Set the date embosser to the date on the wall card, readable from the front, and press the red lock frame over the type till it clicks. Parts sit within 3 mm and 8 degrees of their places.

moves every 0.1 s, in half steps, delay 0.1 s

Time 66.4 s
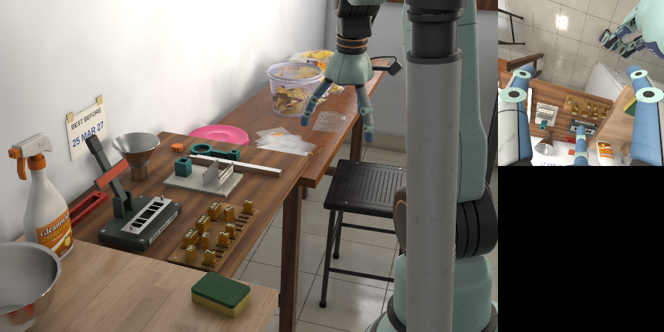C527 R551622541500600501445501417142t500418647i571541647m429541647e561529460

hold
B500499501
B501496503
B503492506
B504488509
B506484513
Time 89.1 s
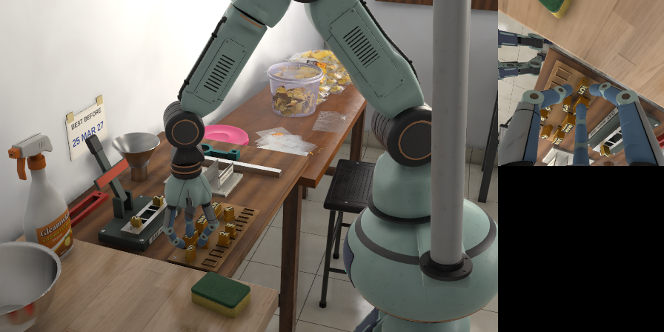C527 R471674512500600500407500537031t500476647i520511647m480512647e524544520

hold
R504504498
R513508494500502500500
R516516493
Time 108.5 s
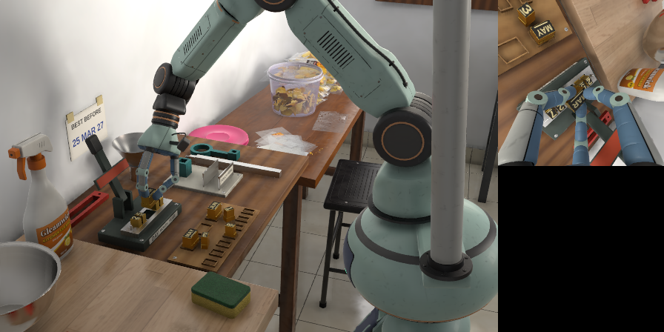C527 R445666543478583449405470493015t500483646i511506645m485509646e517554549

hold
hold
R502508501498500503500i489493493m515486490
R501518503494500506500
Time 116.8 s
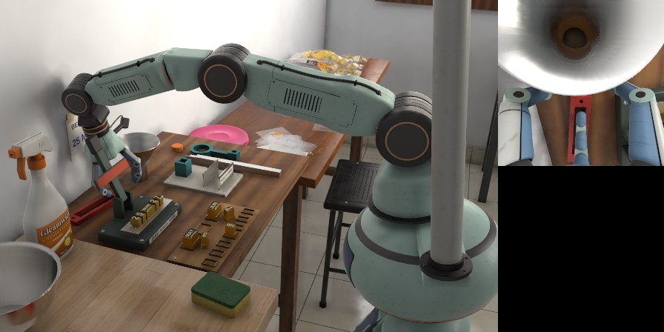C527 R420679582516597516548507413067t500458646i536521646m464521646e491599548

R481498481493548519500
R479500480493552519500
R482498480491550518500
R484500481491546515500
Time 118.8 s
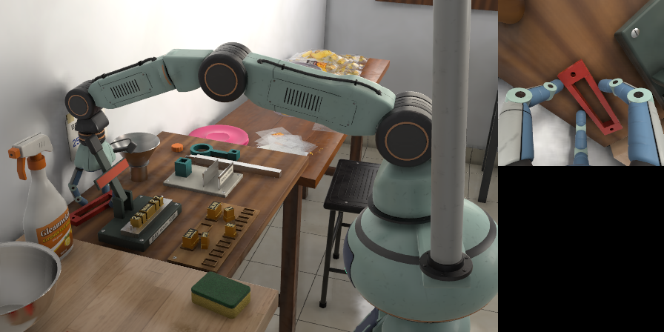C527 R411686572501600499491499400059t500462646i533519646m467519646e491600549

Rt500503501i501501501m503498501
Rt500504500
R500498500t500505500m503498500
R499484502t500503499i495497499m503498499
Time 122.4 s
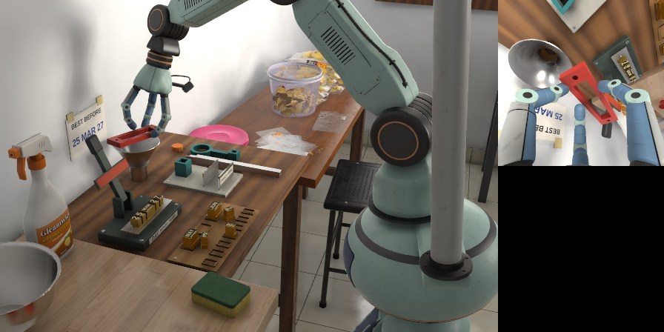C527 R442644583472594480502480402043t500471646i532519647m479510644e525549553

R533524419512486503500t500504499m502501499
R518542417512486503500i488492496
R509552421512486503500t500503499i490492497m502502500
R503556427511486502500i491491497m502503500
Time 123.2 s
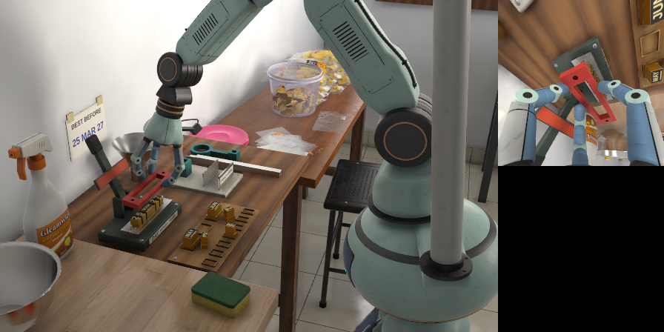C527 R446664554471595490519496402042t500470646i528519646m480511644e525545540

R500528493t500508498m503499499
R501516498t500507499i494491498m501499500
Rt500506499i496492499m499500501
Rt500504499i498492499m497501502
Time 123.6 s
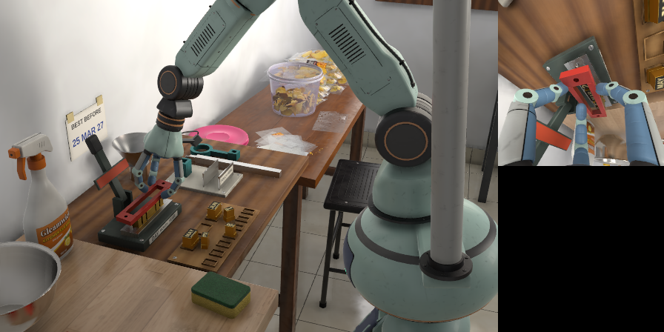C527 R447668553471595490520495402040t500470647i527519647m482511644e523547540

Rt500503499i499493499m496502502
R498500499500498500500t500502499i499495499m495503501
R498500499498492503500i499496499m496502501
R498500496496486507500t500502500m497502501
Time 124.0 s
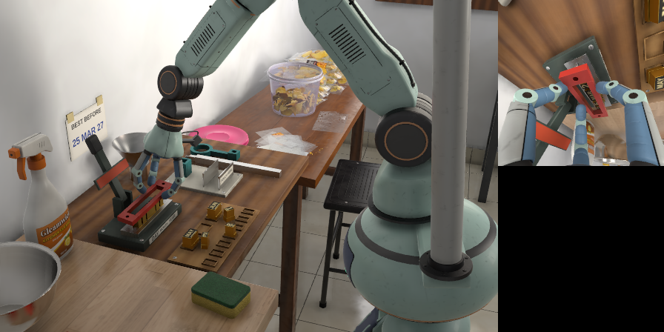C527 R446668553470595488522495403045t500468647i528518647m477513645e523547541

R499502497496482507500
R499504497496482507500t500506498i496495498m502499499
R499504497t500505498i497495499m502499499
Rt500504499i498496499m501499500
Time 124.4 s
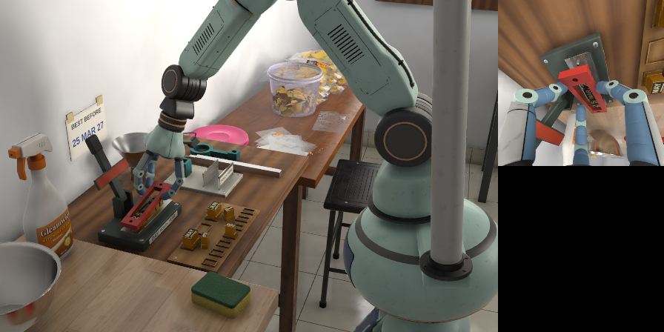C527 R446669552467593482533494406044t500469646i528517647m477513646e523547542

hold
Rt500506499i496494499m501499500
Rt500504499i497495499m501500500
R499504502498500499500t500503499m499501500
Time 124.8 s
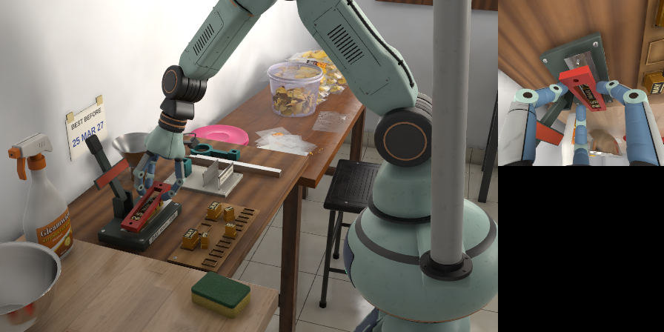C527 R446669552467593482533494406043t500470647i529518647m478513646e522547542

R499510502498500496500t500502499i498496499
R498512503496502495500m498501500
R498512503496502495500i498497499
R499514502496500495500m499501500
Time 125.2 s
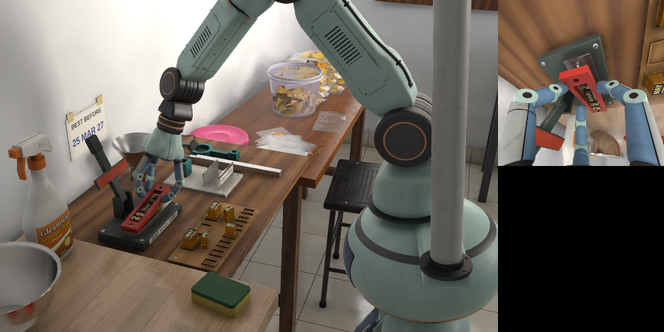C527 R446671552470593480532490406045t500469646i529518647m476514646e520550544

R499512502494500494500t500505499i496496499m501499500
R499510502494502494500t500506498i494494498m504498499
R499512502496502495500t500507498i493493498m505497499
R499512502495500497500t500505499i494493498m503498499
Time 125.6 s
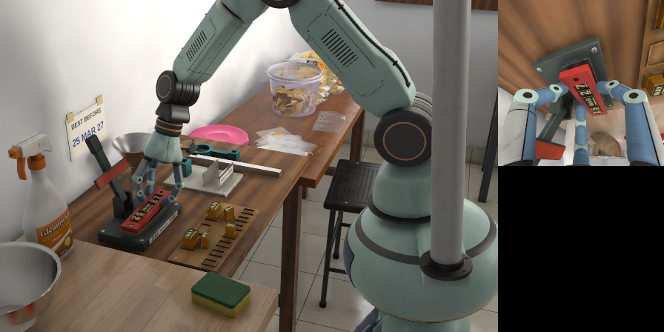C527 R446673553473594477531486406043t500470646i529518647m478513645e518552545

R499510502497500498500t500503499i496494498m499500500
Ri497495499m497501501
R498502499t500502500i498496499m497502501
Rm497502501
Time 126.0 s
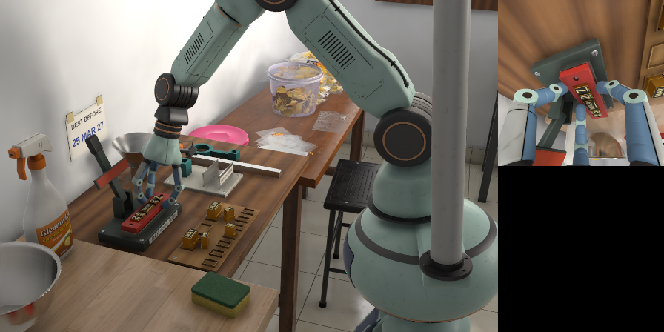C527 R446675553475594475531484406043t500469646i529517647m478512645e517553546

Rt500502500i498497500
Rt500501500i498498500
Ri499499500m501500500
Rt500499500i501500500m500500499
Rt500497500i503501500m498501500
Rt500494500i505502500m496502500
Rt500492500i507503500m491505501
Rt500495500i503501500
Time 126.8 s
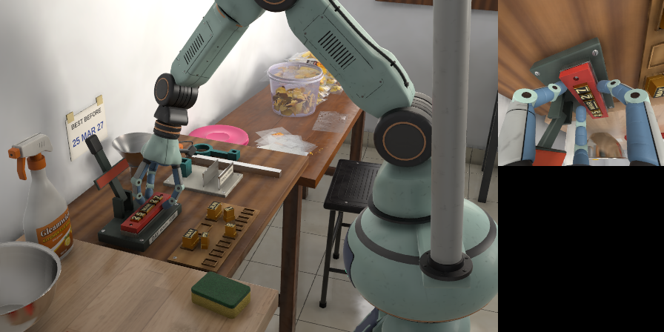C527 R445675553475594476531484406050t500466647i532519647m475514646e517554546

Ri500500499m494504501
hold
R500492500m498501500
R501484498501500498500t500507500i495497500m505497500
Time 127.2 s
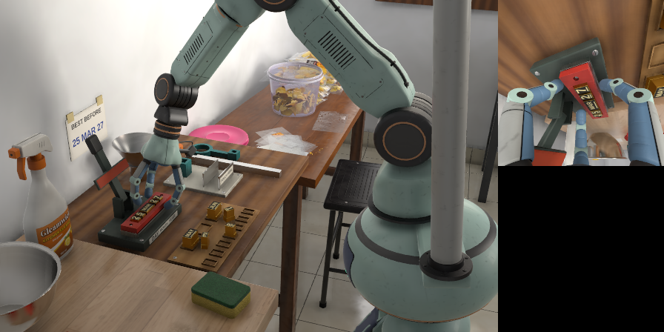C527 R445675553475594476531484406061t500461647i534520646m467519647e517553546

R498482492505502491500t500513500i490494500m510494500
R493486484511506486500t500512500i490494500m510494500
R489492479516510482500t500506500i495497500m505497500
R489496477517512480500t500503500i496498500m504498500
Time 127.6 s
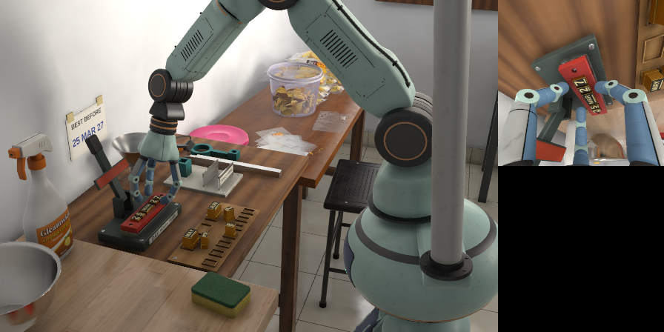C527 R445672551479596480528486405042t500472647i526515646m475515647e517552543

R489500477520512479500t500504499i497498499m504498499
R490504478520510479500t500509497i490494497m510494496
R491506480516510482500t500500499i499499500m500499500
R492506486513508487500t500497501m498501501
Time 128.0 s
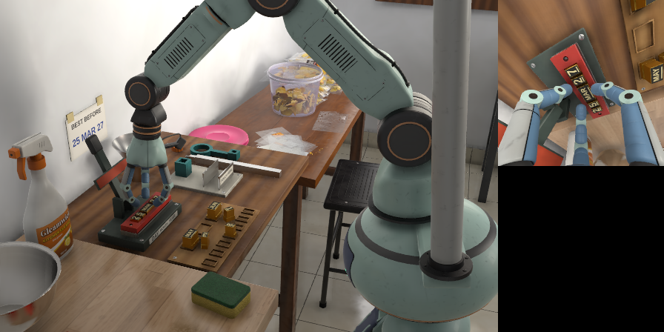C527 R443672547493600495518496402030t500477646i521512646m480512646e513555537

R495504492507504493500i503502502
Rt500498501
hold
hold
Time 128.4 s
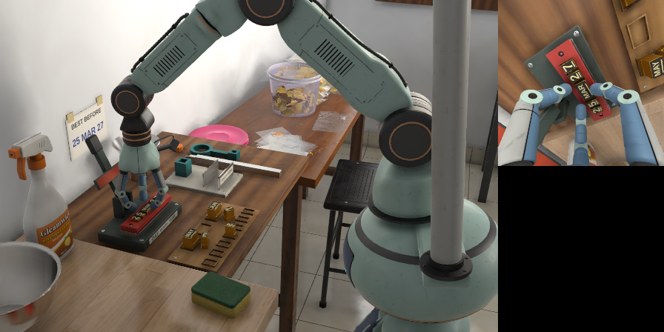C527 R442673545500600501514501401034t500475647i522513647m479512647e510557535

R501504498
R501508498
R501512498
R500512500
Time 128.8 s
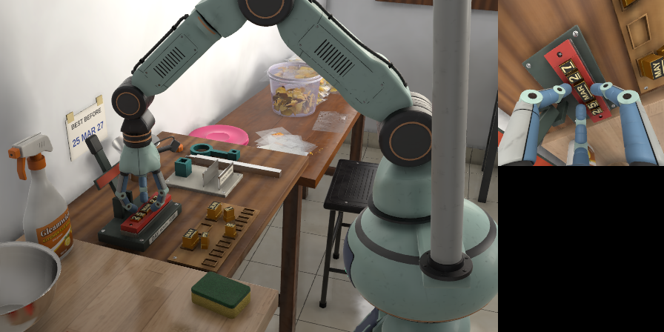C527 R442674545500600501515501401034t500475647i522513647m478512646e510558535

R500516500
R500520500
R500524500
R500528500
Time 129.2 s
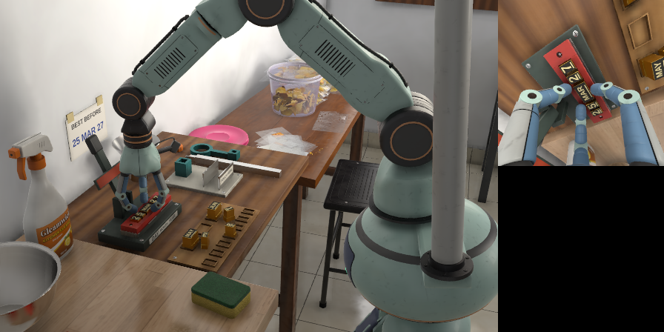C527 R442674545499600501515501401034t500475646i522513646m478512646e510558535

R500530500
R498532499
Rt500505498i494496498m505497498
R500528500t500510497i488493496m512493496
R500522500t500515494i481489491m518489491
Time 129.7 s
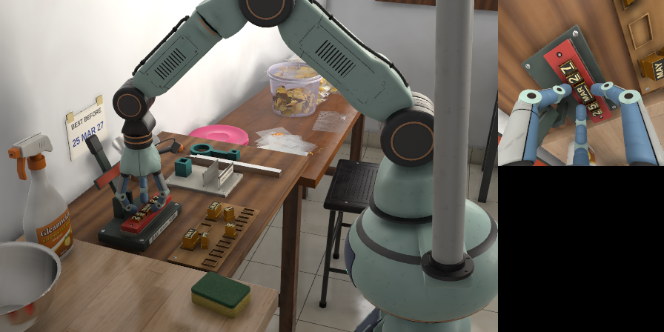C527 R442674545499600501514501401033t500475645i521513645m479512645e509558535

R500512496t500517493i481488490m518489490
R498502496t500508498i487492495m510496496
R498492499t500499501i494497499m501504501
R500490500t500491504i502502502m491511506
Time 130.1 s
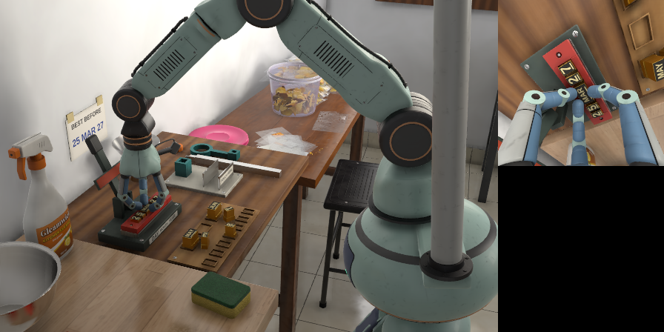C527 R442675545500600501515501401015t500485642i518510644m488501640e509558535

R500492500t500489504i506503503m490511506
Rt500493503i505503503m491506504
Rt500497501i504502501m492505502
R500500500m497502500
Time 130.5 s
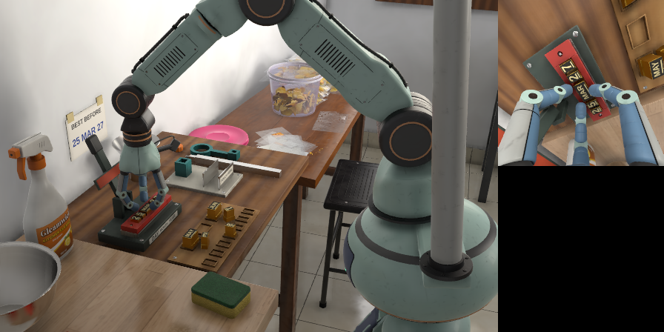C527 R442673545500600501515501401030t500476646i520512646m481511646e510557534

Ri501501500m499501500
R500496500
R500478500
R500456500t500493500i506503500m495503500
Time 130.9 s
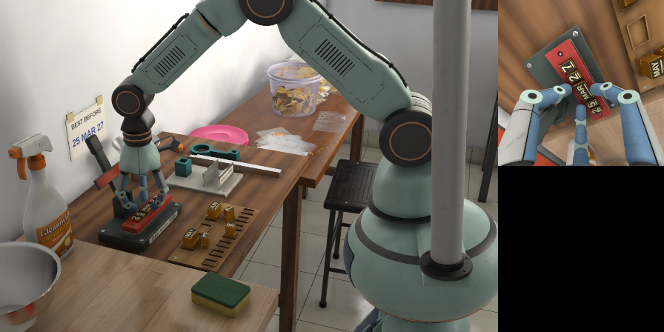C527 R442673545500600501515501401034t500475646i522513646m478513646e510557534

R504434498t500481500i516509500m484509500
R509424496t500473500i523513500m477513500
R522422490i519511500
R538426483
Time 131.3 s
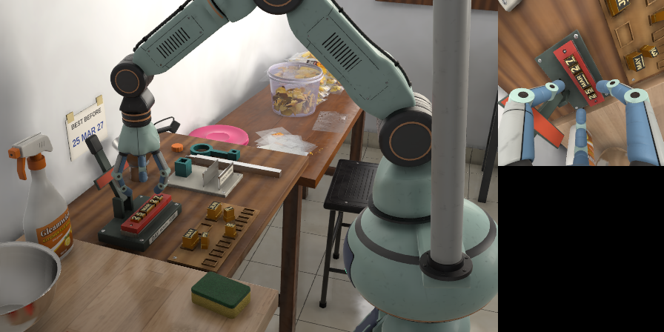C527 R444657544499600501514501401073t500454647i538522647m462522647e519548533

R546436482
R545452483
R537462485
R528472489
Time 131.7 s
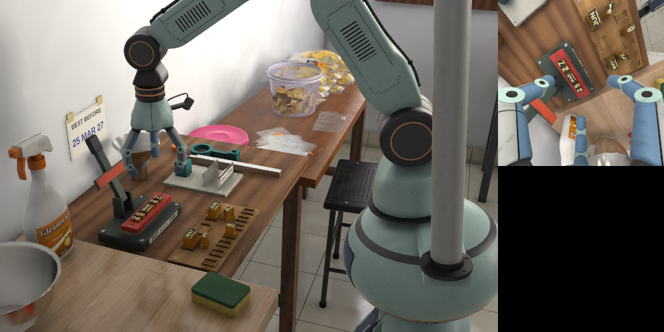C527 R453644540499600501515501401089t500447646i546526647m455526646e531540531

R515486495
hold
hold
hold
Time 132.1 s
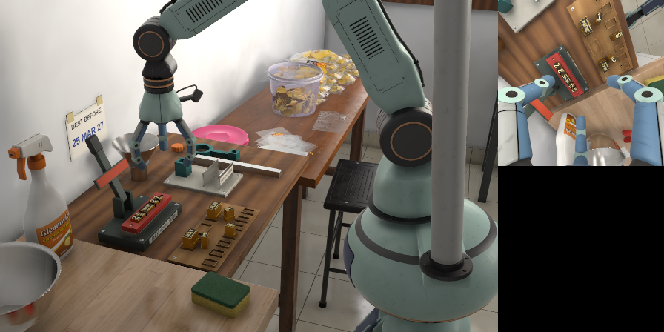C527 R456642539499600501515501401089t500447646i546526647m455526646e533539530

hold
hold
hold
hold
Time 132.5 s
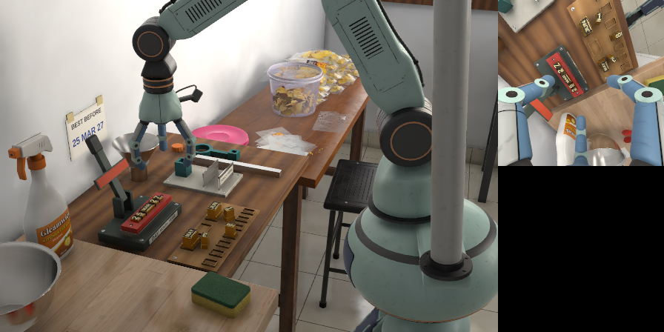C527 R456642539500600501515501401089t500447646i546526647m455526646e533539530

hold
hold
hold
hold
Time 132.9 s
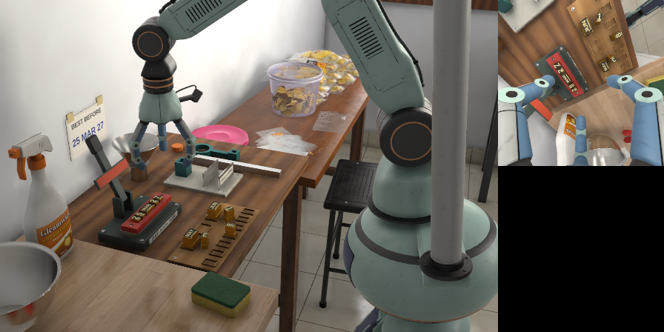C527 R456642539500600501515501401089t500447646i546526647m455526646e533539530

done
